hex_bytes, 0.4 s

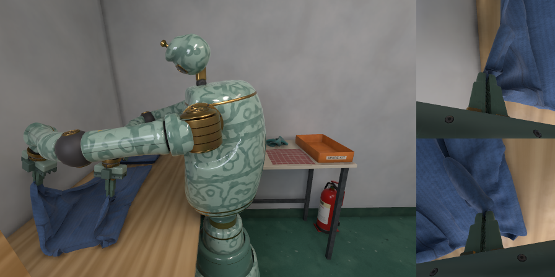R -419 444 696, -15 98 -16, 99 14 -2, 3. L -661 357 661, -44 89 12, 83 46 -31, 4. Base. Camera 1357, -1 31 95, 100 4 0

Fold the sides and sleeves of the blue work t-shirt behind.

8DAB1B7E871F87D7BDF39800800800800800800F45800800800
